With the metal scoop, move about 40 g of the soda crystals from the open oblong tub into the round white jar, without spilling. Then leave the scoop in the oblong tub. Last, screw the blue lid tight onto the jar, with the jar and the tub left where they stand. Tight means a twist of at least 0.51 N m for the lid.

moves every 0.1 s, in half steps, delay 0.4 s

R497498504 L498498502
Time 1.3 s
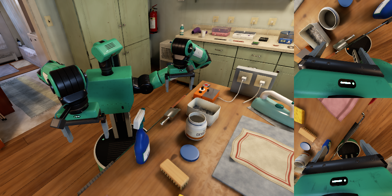C534 R446602341500600501400500492110e391571412 L536608421500600501400500492110e582595490

hold
R498496502
R498492502e505500497 Le502498498
R497490504e503492496
R497486504e503490496
R497482504e505490497 L497500504e504494501
R498480502e507488497 Le504494501
R497478504e505484497 Le506492499
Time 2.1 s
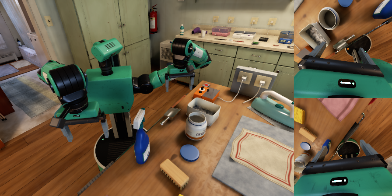C534 R446600341500600501400500492110e392570412 L536608421500600501400500492110e582594490

R497474504e505480497 Le506490499
R497470504e505478497 Le506488499
R498468502e505476497 Le508488500
R498466502e505474497 L498500502e508488500
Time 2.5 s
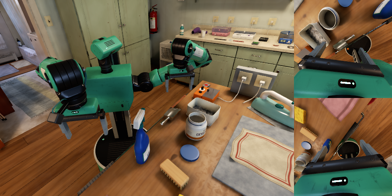C534 R446597341500600501400500492110e392566412 L536608421500600501400500492110e583593490

R496464501e505470497 Le508486500
R495462503e505468497 Le508484502
R497460504e505466497 Le508484502
R497458504e505466497 L498498502e508484500
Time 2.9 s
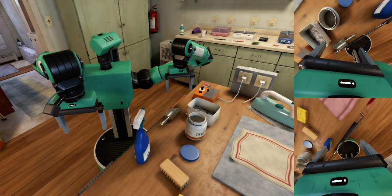C534 R446590341500600501400500492110e392559412 L536609421500600501400500492110e585590491

R497458504e507464497 Le508482500
R497456504e507464497 Le506482501
R497454504e507466495 Le506482501
R498452502e509466496 Le506482501
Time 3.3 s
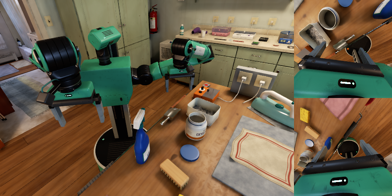C534 R446581341500600501400500492110e391551412 L536609421500600501400500492110e587587491

R498452502e509464496 Le506480501
R497452504e507462497 L498498502e506480501
R495452503e507464497 Le506480501
R495452503e509464498 Le504480501
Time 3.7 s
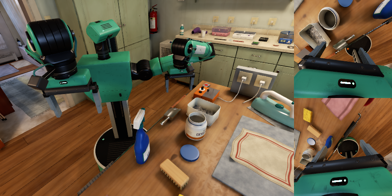C534 R446572341500600501400500492110e392542412 L536609421500600501400500492110e588583492

R497452504e509466496 Le504480503
R497454504e507466495 Le504478503
R497456504e507466495 L498498502e504478503
R497456504e507466497 Le504478501
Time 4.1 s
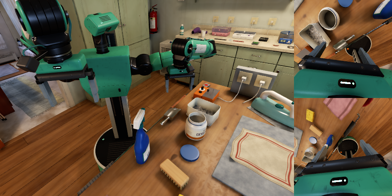C534 R446562341500600501400500492110e392533412 L536609421500600501400500492110e589579492

R497456504e507464497 Le504478501
R495458503e505464497 Le502476502
R495458503e507466497 Le502474502
R497458504e507468495 L498496502e502476502
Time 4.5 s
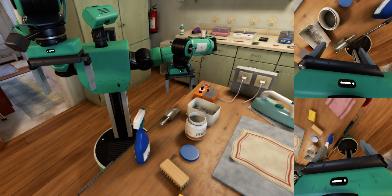C534 R447552341500600501400500492110e392524412 L536609421500600501400500492110e590574493

R497460504e505466495 Le502474502
R498464502e503464496 Le502474502
R495466503e501460496 Le502470502
R495466503e501464496 Le502472502
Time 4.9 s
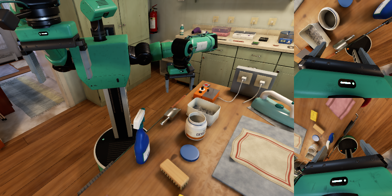C534 R446543341500600501400500492110e392515412 L536609421500600501400500492110e591569494

R495468503e505474497 Le500476500
R497472504e507482497 Le500480500
R497476504e507484497 L498496502e500480498
R497478504e507486497 Le500482498
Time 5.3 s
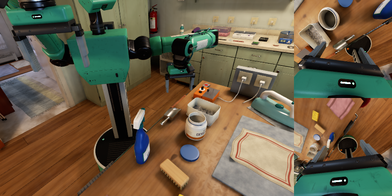C534 R446536341499600501400500492110e391505412 L536609421500600501400500492110e591564495

R495480503e507490495
R495482503e507494495
R497486504e509496496 L498496502
R497490504e509500498
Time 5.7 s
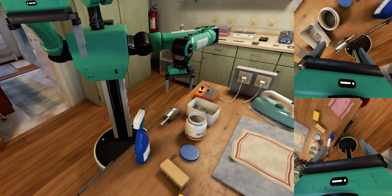C534 R446531341499600501400500492110e391500412 L536609421500600501400500492110e591560495

R497494504e507502497
Re507506495
hold
hold
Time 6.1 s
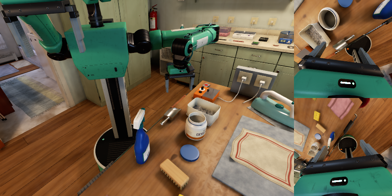C534 R446528341500600501400500492110e391497412 L536608421500600501400500492110e591558495

hold
L493506507504504499460
L488518510511512498460
L480536517523524498460e497458455
L473552521531534498460e491452429
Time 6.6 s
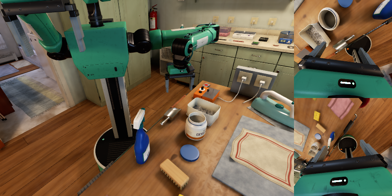C534 R446528341500600501400500492110e391497412 L536608421500600501400500492110e591558495

L468566526538540495470e485456401
L468572528542544492500e477470377
L468576530545548488500e468496361
L468576528542548486500e460524360
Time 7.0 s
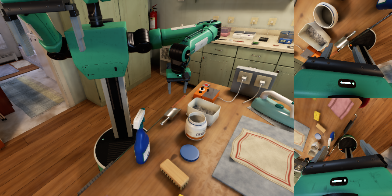C534 R447528341500600501400500492110e391497412 L532616424503599516400501508045e590550486

L473574525536542485500e456548373
L477572522530536483500e453548387
L484572517521526488500
L489572512514516492500
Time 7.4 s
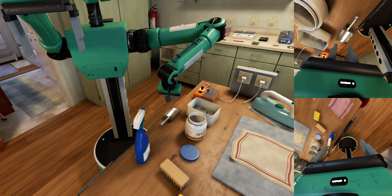C534 R446528341499600501400500492110e391497412 L526633430521588543409501542036e583549458

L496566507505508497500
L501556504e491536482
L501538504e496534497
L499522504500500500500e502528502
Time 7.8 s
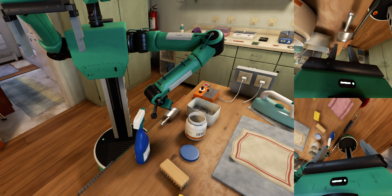C534 R446528341500600501400500492110e391497412 L523649433538577551420500560036e574558438

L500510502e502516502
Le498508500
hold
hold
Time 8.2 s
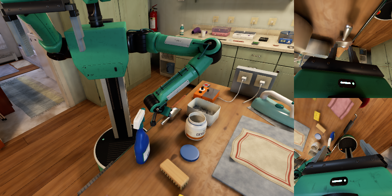C534 R447528341500600501400500492110e391498412 L523658434540576551421500561036e573565437

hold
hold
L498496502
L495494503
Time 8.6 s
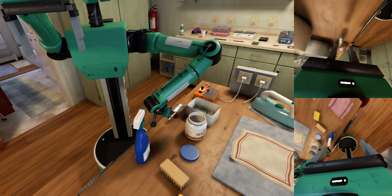C534 R446528341500600501400500492110e391497412 L523659434540576551421500561036e573566437

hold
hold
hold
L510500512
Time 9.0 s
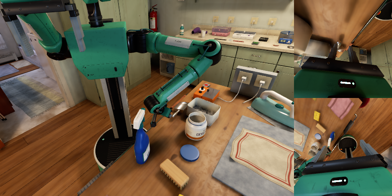C534 R447528341500600501400500492110e391497412 L523658434539576551421500561036e573566437

L524502525
L539504540
L547506550e539516571
L553506553500502500500e541516581
L551508553e534510576
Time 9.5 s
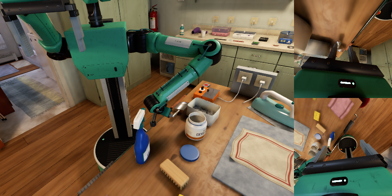C534 R446528341500600501400500492110e391497412 L524659436539576551421500561036e575566440

L542516545e525510562
L530528534e514522543
L519540520
L510546512
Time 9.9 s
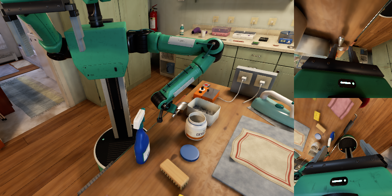C534 R447528341500600501400500492110e391497412 L535660446539577551421500562036e584568456

L506536509
L506522511e500516508
L508508514e504512519
L508502514e504508519
